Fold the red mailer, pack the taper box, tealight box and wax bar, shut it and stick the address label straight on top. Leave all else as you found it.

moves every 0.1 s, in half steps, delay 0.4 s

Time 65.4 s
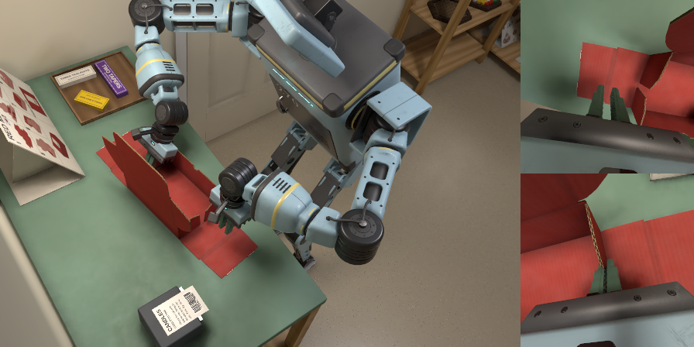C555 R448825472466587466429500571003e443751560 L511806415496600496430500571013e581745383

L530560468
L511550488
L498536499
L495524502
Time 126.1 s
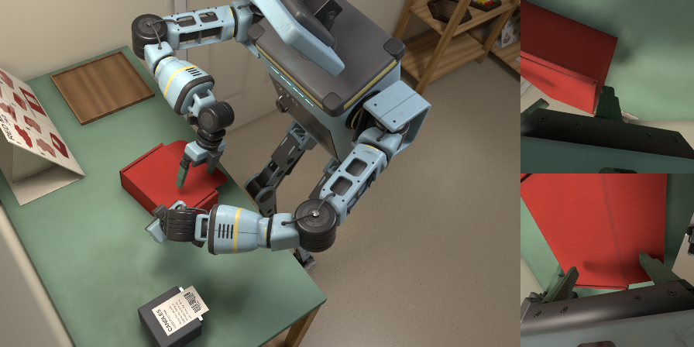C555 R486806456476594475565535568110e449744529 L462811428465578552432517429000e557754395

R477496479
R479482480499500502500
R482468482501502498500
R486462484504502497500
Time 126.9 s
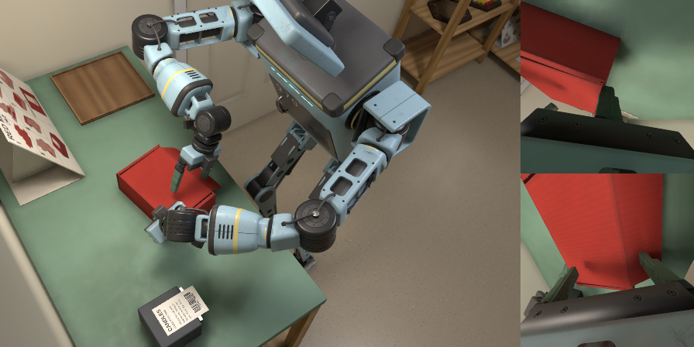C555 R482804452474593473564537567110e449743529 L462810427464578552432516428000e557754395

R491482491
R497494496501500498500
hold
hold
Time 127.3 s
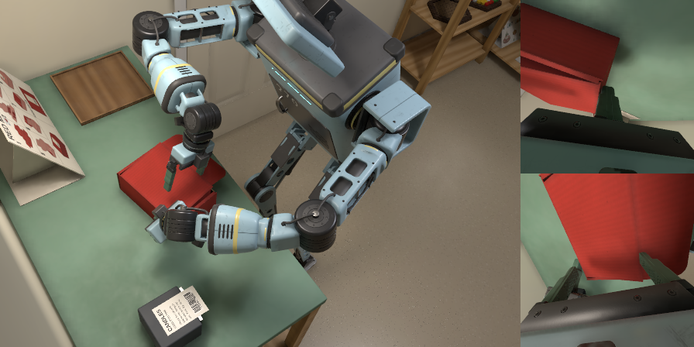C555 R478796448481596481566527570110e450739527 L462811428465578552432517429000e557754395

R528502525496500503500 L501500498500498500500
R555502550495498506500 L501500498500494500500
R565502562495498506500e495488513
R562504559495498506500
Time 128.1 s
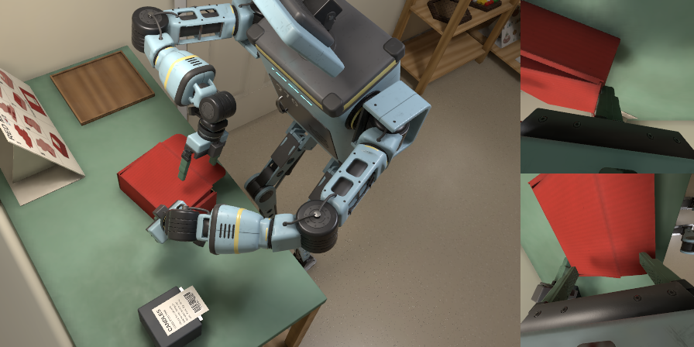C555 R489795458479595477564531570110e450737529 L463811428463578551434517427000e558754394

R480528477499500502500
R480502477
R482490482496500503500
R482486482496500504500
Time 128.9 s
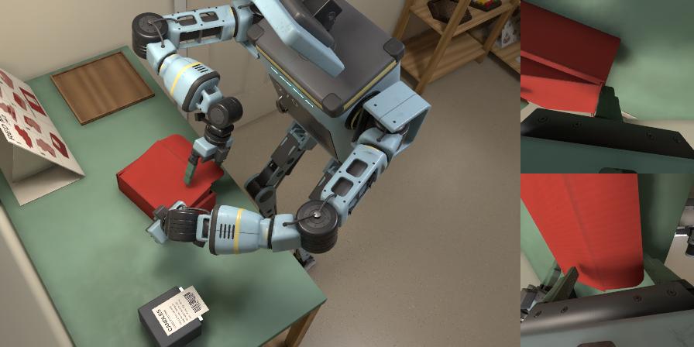C555 R490803458476593473562536569110e450741528 L462811427463578551434517427000e558754394

R471492469500500500500e502492496
R470492467501500498500e503492495
R472496468e504496493
R472498470
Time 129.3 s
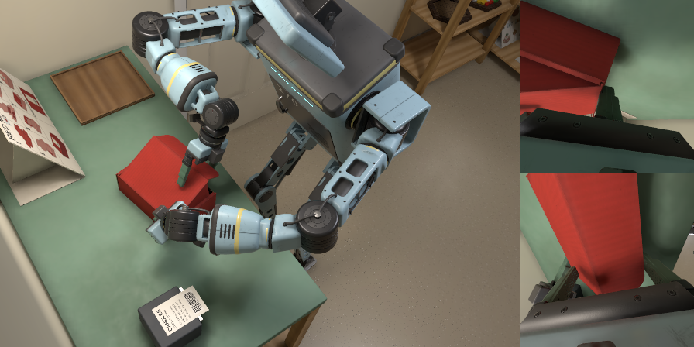C555 R486800453474592472562538569110e450740528 L462811427463578551434517426000e558754394

R475498474496500503500
R479496476496500504500
R481496479496500504500
R488494487
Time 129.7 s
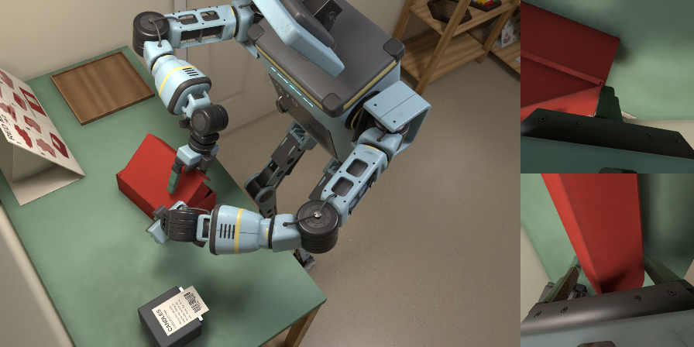C555 R480799447475593473562537569110e451739526 L462811427463578551434517427000e558754394

R507492508505500494500
R526486529514500485500
R535474538518500482500
R536460540521500481500
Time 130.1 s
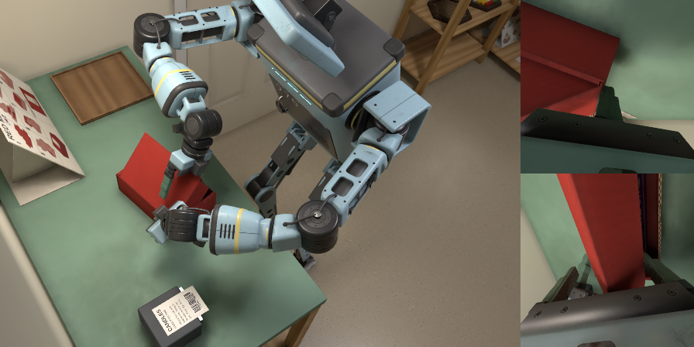C555 R476798442473592471561540568110e451739525 L462811427463578551434517427000e558754394

R535446538521500481500
R530436533520500483500
R520438519516500486500
R506444505512500490500
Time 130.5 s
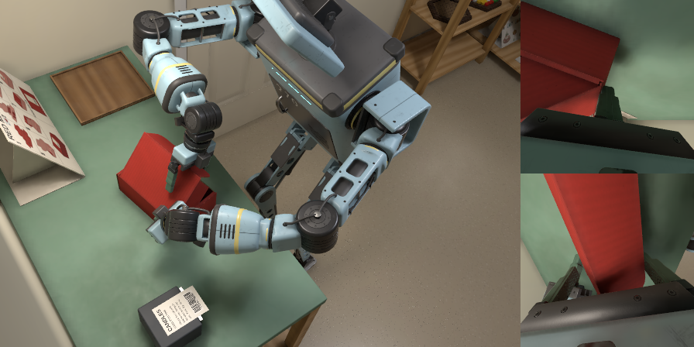C555 R482793449485597483565523572110e451736526 L463811427463578551434517427000e558754394

R499450497508500493500
R497454496505500494500
R498472499
R500490500
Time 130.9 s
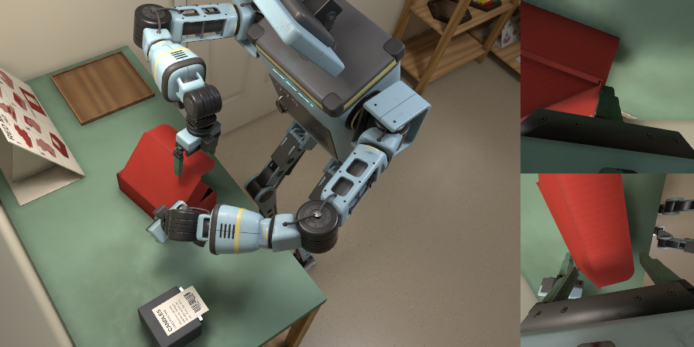C555 R486781453494600493567509574110e452732525 L463810427463578551434517427000e558754394

hold
hold
R484520487503500499500
R471542474506498496500 L501500498500498500500
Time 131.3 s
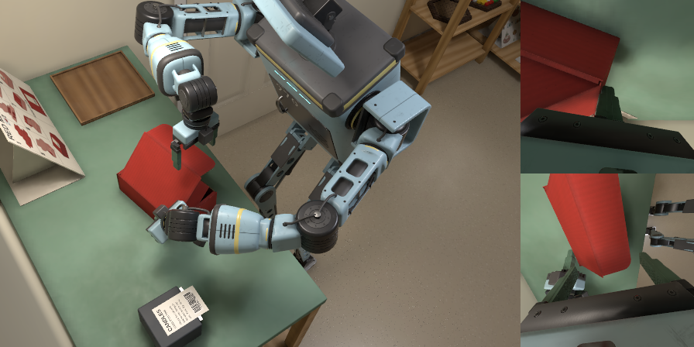C555 R485773453498600497567504574110e453728524 L463811427463578551434517427000e558754394

R474550476504498497500
R485548486499500502500
R493544496496500504500e496514504
R498544499493500505500
R494540495492500507500
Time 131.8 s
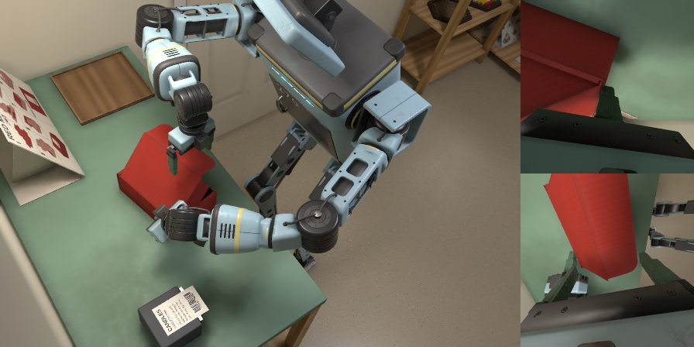C555 R482777450499600499567501575110e454731522 L463810427463577551434517427000e558754394

R489536490491500509500
R487526487488500510500
R486520484488500510500
R487518487491500509500
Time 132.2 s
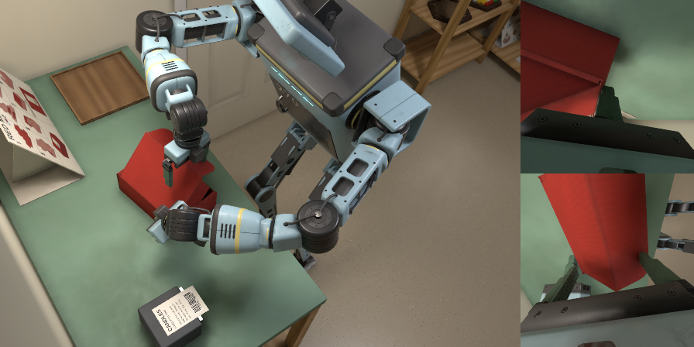C555 R480787448497600497566505575110e453735522 L463810427463577551435517426000e558754394

R488518487492500507500
R491518491493500505500
R496518496496500504500
R498522499
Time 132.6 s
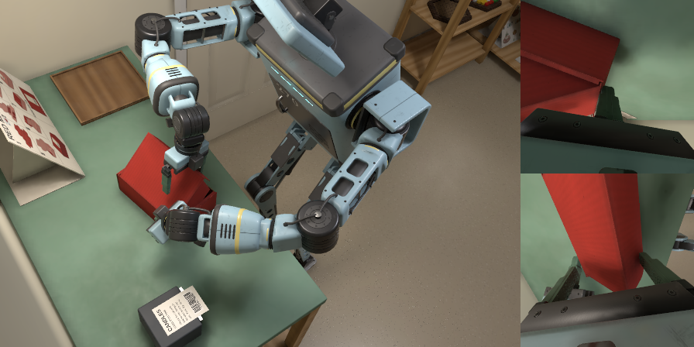C555 R478793446490599489566514574110e452737523 L463811427463578551435517426000e558754394

R501524503
R504528509
R509526518
R510496539
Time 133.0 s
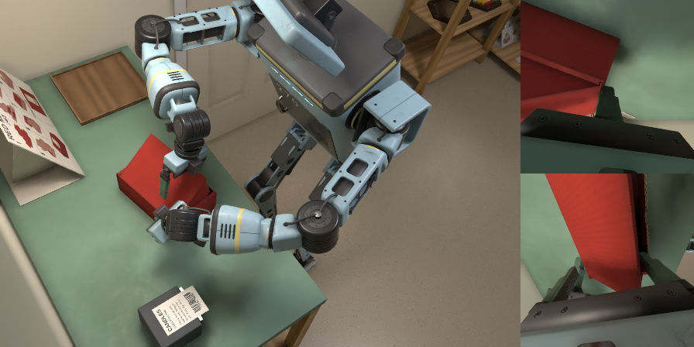C555 R477798444487598485565520573110e452740523 L463811427463578551435517426000e558754394

R510462559
R525450571504500496500
R543460571512500490500
R549480563514500489500e496480516
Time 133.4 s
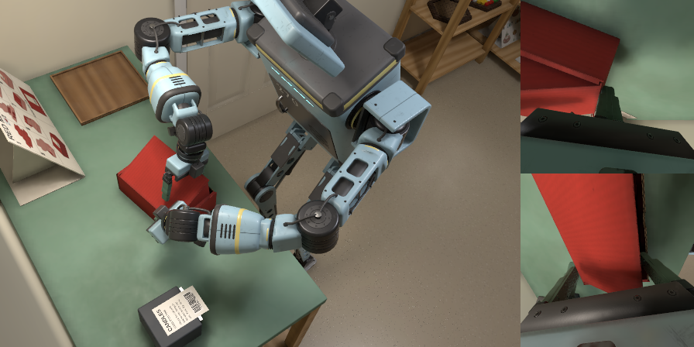C555 R478803446487598485565520573110e451742524 L463811427463578551435517426000e558754394

R546498555515500488500e497492510
R528502532
R510502512504500496500
hold
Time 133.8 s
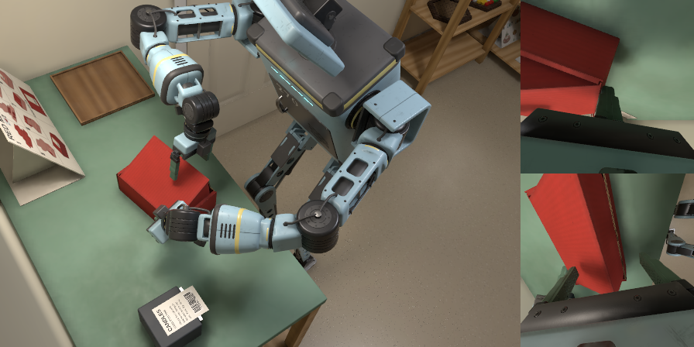C555 R483794460489599488566516574110e448738533 L463810427463578551435517426000e558754394

hold
hold
R504528509503496499500 L510488476496494500500
R505554516504492496500 L526474453489490504500
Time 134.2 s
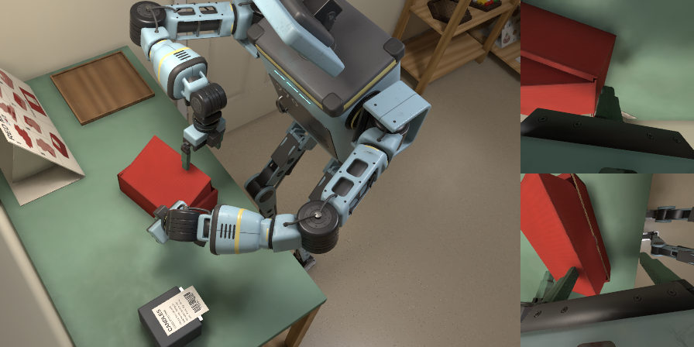C555 R489794468495600494566508575110e448737534 L463811427463578551435517426000e558754394

R505556516504494496500 L557462441476492508500
R504546511504496497500 L581458442463496511500
R503536508 L592454443457498514500
R502530505 L592456442457500514540
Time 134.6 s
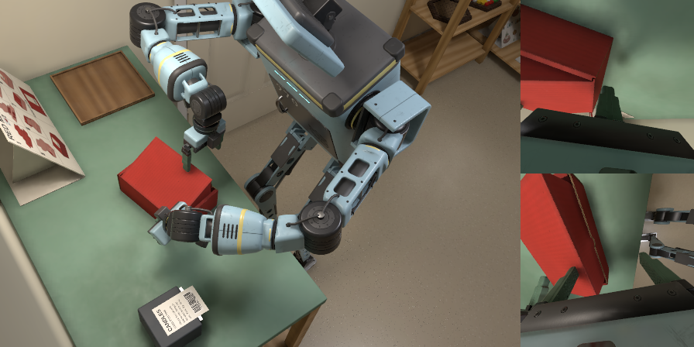C555 R490800469497600496564505577110e447740535 L465808422460579547437514423000e563751391

R501528503 L579464441455500513540e590448483
R499526502 L566474441455498513540e576458492
R499520502 L550484442456498511534
R499514502 L535494439456498511500
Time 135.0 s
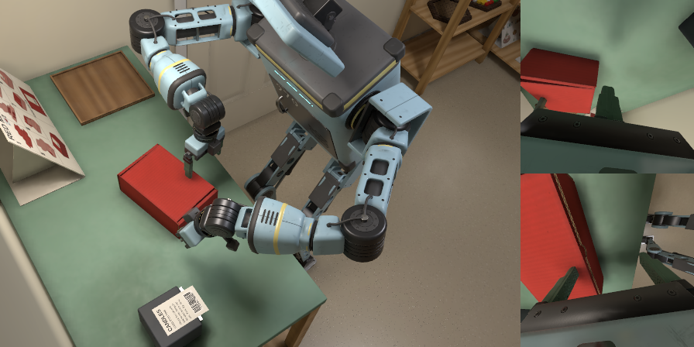C555 R491807471498600497562504578110e447744535 L482799411452584524439487422000e579739384

R496492500 L522504439455498513500
R490466497506500496460 L514506442455498513500
R468454488502500496460 L513506444453500512500
R443464480500500496460 L513506444453500514500
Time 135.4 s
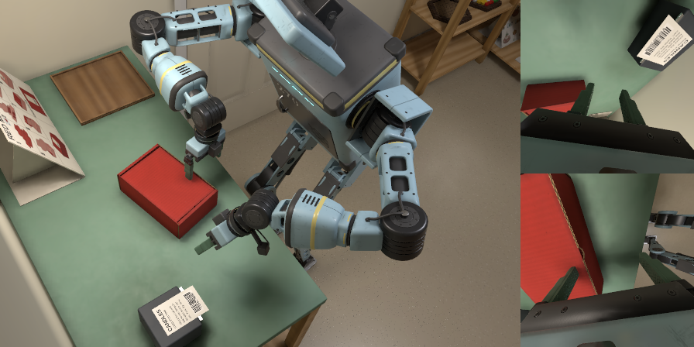C555 R491810471496600495563506578110e447746536 L496794399443582494443456431052e597731381

R427478476502500496460e495486518 L512508446454498515500
R420482473502500496460e497490510 L511506447457498514500
R416482471499500497460e498490508 L508502466473500509500
R418484472499500497460 L503502490489500504500
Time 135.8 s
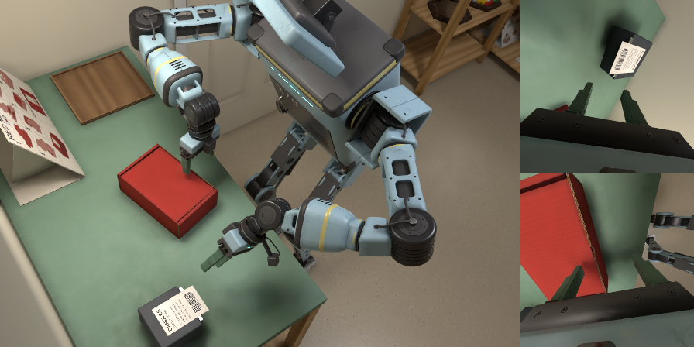C555 R486803469498600497563504578082e446743537 L499795386435569468450429450052e604734380

R420480473499500497469
R420486473499500497500
R419484470499500497500 L501500498
R422484472499500497500
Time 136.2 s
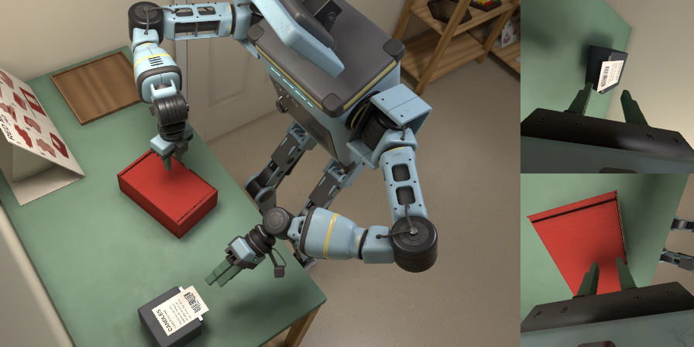C555 R468799463501600497563502578024e446741539 L501796377430553452457415469052e607740379

R450490484
hold
hold
hold
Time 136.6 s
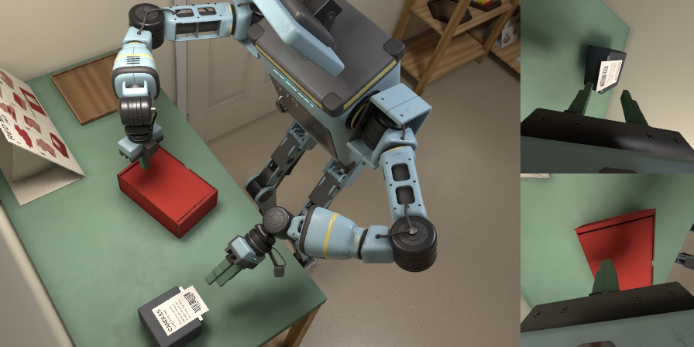C555 R450796457504600498563499578000e446741537 L501796377430553451457415470052e607740379

L478514491501498498500
L458528481501496498500e448502501
L458528481
L470518485
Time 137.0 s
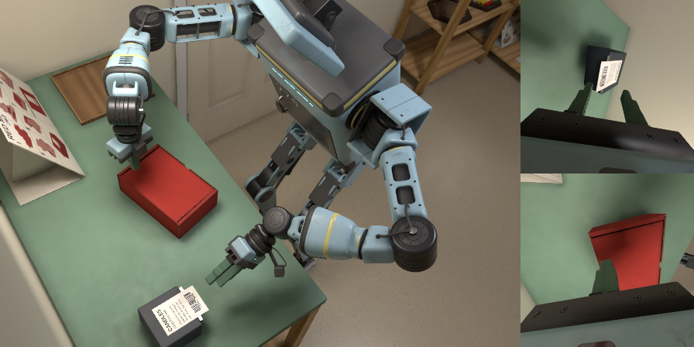C555 R446795456504600497563500578000e447741535 L501796377430553451457415470052e607740379

L480514486
L484514487
L488510492
hold
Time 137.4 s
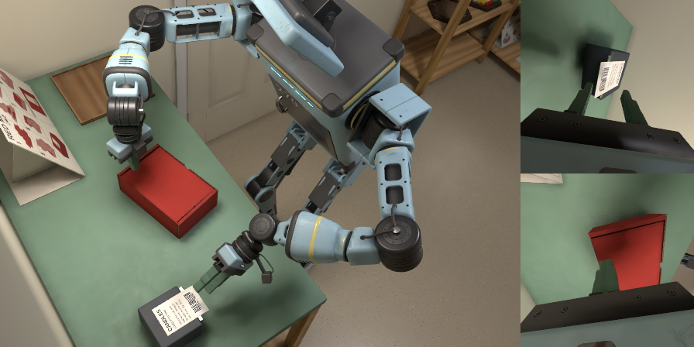C555 R445795456504600497563500578000e447741535 L494801374432554450457416469052e599741379

hold
L502500501500500500460
L500500500500500500460
L500500500500500500460
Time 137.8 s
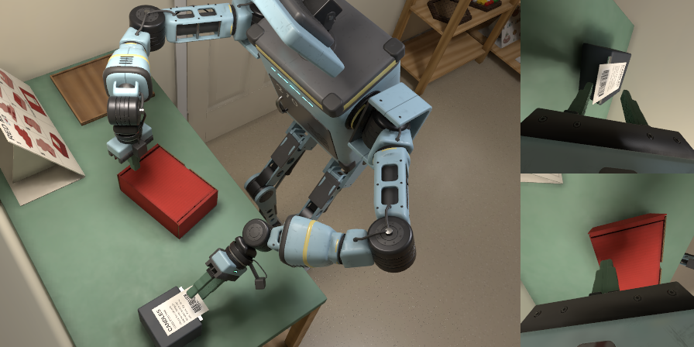C555 R446795456504600497563500578000e447741535 L491804371432553450457415469052e596743380

L500500500500500500464
hold
hold
L500498500
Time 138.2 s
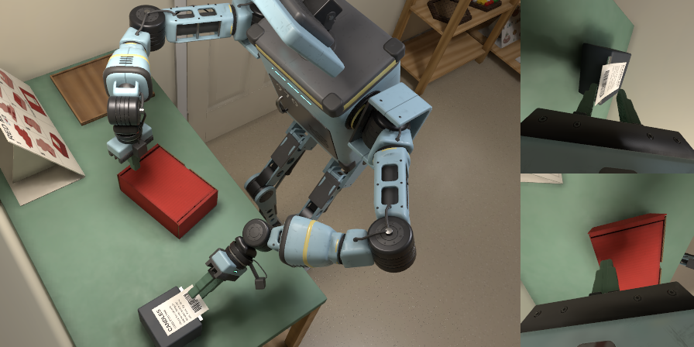C555 R446795456504600497563500578000e447741535 L491804371432553450457415469029e596743380

L504484502
L508466506
L512454508
L513446509e522470500
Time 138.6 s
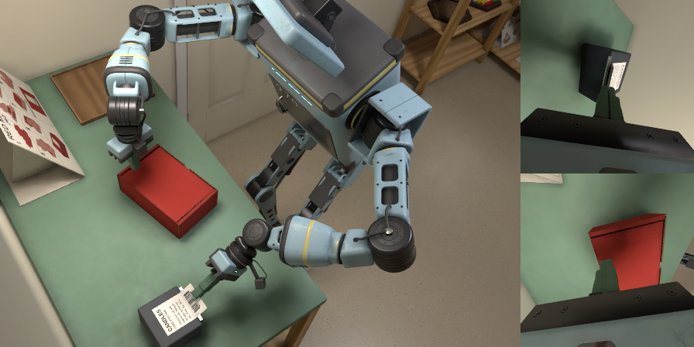C555 R446795456504600497563500578000e447741535 L491803371432553450457415469000e596743380

L513438513e524464501
L515434519e516464504
L508442533500498500500e503466504
L497456550500496500500
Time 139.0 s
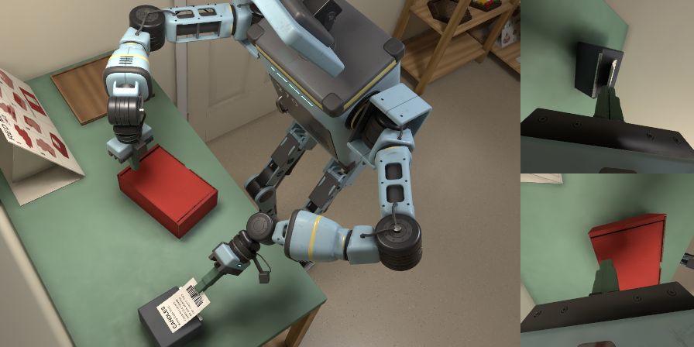C555 R446795456504600497563500578000e447741535 L493796373432553450457415469000e599740380

R498496499 L480472571500494500500
L472492587500492500500
L465498595500490500500e403488518
L465502599500490500500e393488529
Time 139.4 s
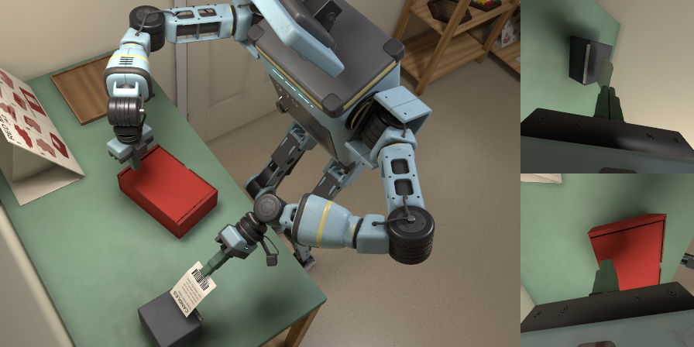C555 R446795456504600497563500578000e447741535 L495781380432553449458415468000e601731380

L465502599500492500500e394494536
L465502599500492500500e394498545
L464502598500490500500e394500554
L465502601500490500500e397506562
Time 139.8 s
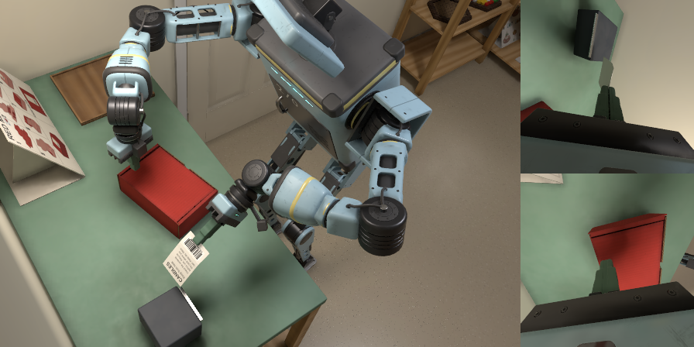C555 R446795456504600497563500578000e447741535 L489780398435553446459415466000e587729383

L465504601500492500500e404506570
L465502599499492502500
L465500599499492502500e414496591
Re498502499 L466506602500492500500e424484601
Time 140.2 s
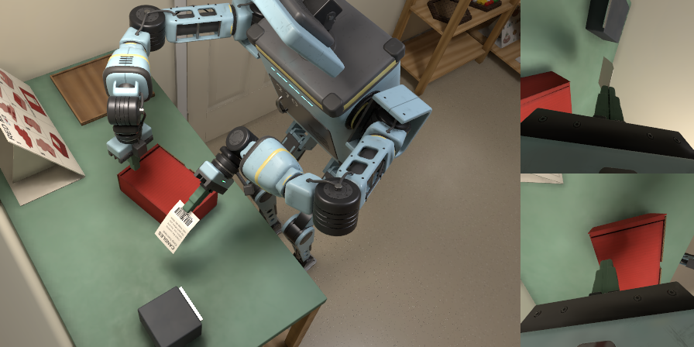C555 R446795456504600497563500578000e447740535 L480781423440554441462416462000e557729396

L465500601500492500500e430470611
L466496593500492500500e446480603
L483506556e468500558
L495500518500498500500e491502518
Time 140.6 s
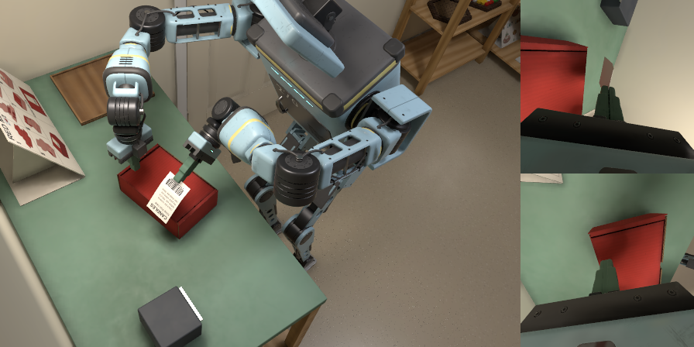C555 R446796456504600498563499578000e447741535 L474782442443553437464415460000e543729410

L501498498
hold
hold
hold
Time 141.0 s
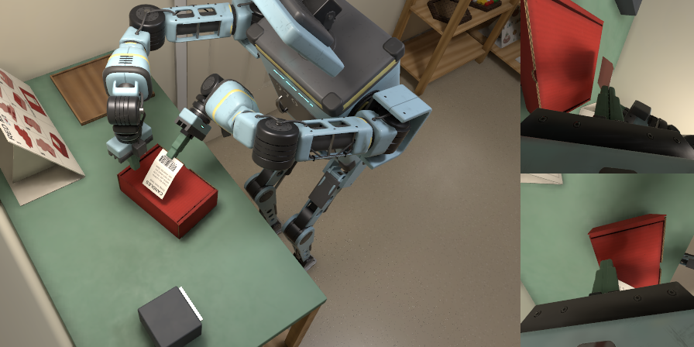C555 R445795456504600497563500578000e447740535 L468782458446553435466415459000e531726430

R510512498 L504526513
R520522497500502500500 L511550528499502502500
R530524490 L512560529
R536522482 L511556519
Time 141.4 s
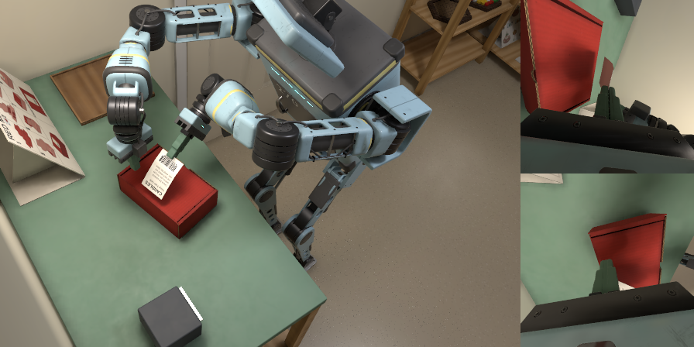C555 R446795456504600497563500578000e447740535 L468782458447553434466415459000e531726430

R546522472 L508552511e490542511
R547522465 L505546507e494542504
R540526469 L505542507
R529532479 L505534507
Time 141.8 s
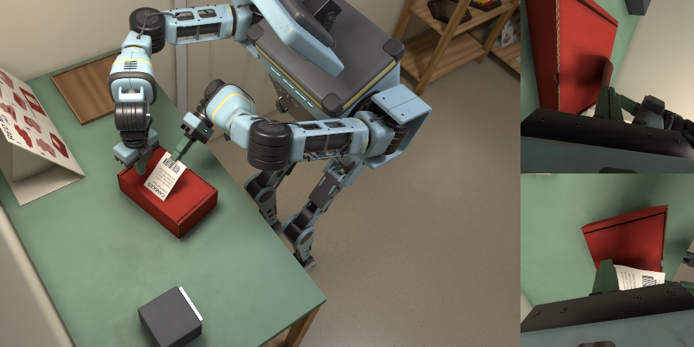C555 R452800454504600497563500577000e448743533 L471794463446553435466415460000e528733434

R514536489498502499500 L503518504
R504540497
R500528500500500500500
L500498500500500500514
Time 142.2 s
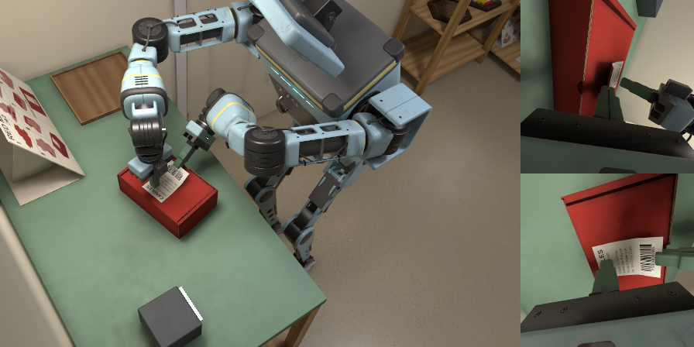C555 R460805447504600497563500577000e450745526 L472803464446553435466415459000e526741436

R499524502 L501496503
R499520502 L504490506
R499502502 L518480518e501502498
R504484506 L529472522501500498516e503508490
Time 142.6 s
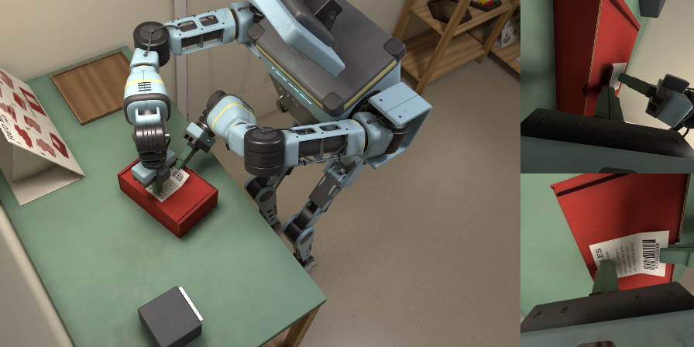C555 R461808447503600496564501577000e451747526 L472803464446553435467415459002e526741436

R524482528 L542474506508500493500e509482478
R542494550 L553478484515500488500e520446461
R530518538 L559480463520500483500e534418446
R510536512 L562484448523498480530e547430430
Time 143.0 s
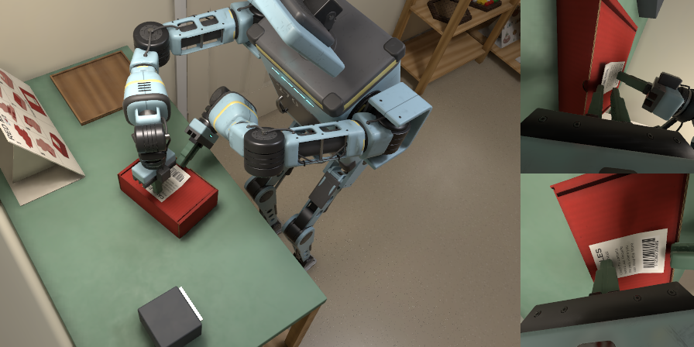C555 R461808447504600497564500577000e451747526 L475800467446553435466415459021e526741436

R501528498 L559486440524498479500e558454417
R501522498 L555486440524498479500
L546484440526498480500
R500518500 L541484442527500478500
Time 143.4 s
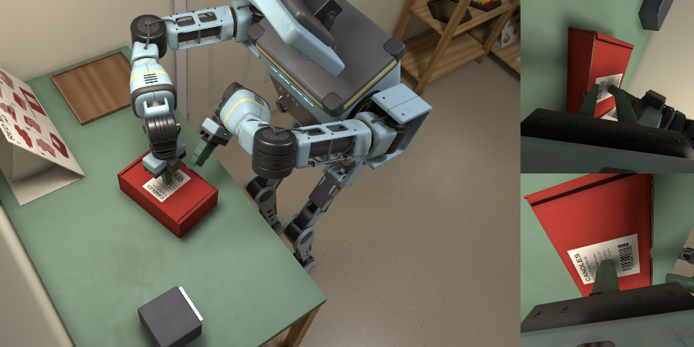C555 R467808454504600496564501577000e448746532 L486795462451565442458424450037e531731428

R500500500 L539482441525500477500
R504482504 L541482442524500479500
R523480525 L541480445526500480500
R539494547 L540480448523500480500
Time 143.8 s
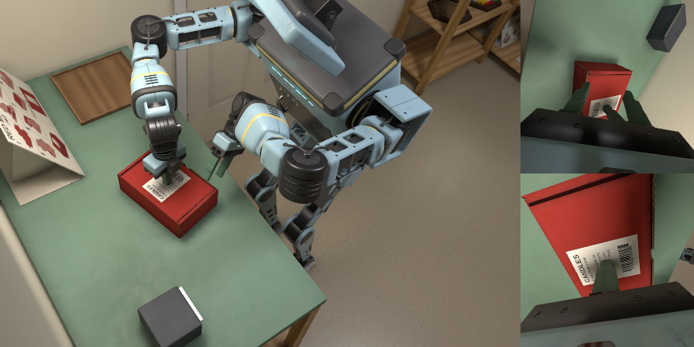C555 R467808454503600496564501577000e448747532 L498792450463582456448442437060e545725409

R529520535 L524488470513500487500
R509536513 L507498490
R499528502
R497520501 L498502499500498500500
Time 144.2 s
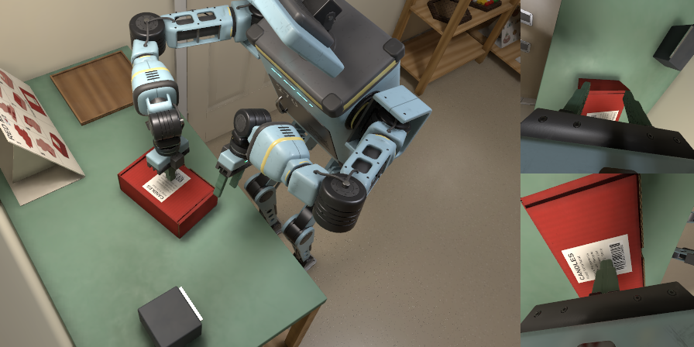C555 R470806458504600497564500577000e447745534 L507787437476593473440464428060e564725393

hold
R497518501
R497500501
R494476504
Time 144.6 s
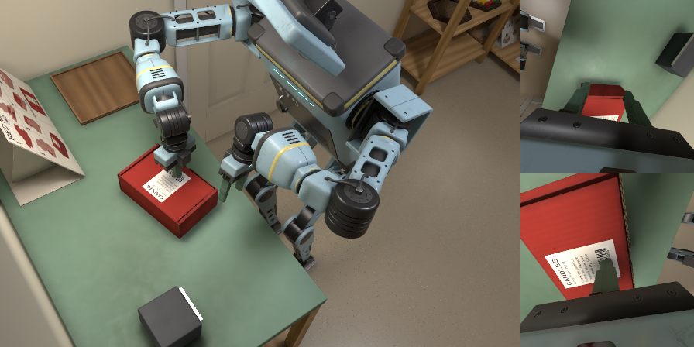C555 R473808461504600496564501577000e446747537 L510786435480595476439469427060e570725390

R472450515
R454436528500500500540e490462542
R442444540500500500540
R439458545500500500540
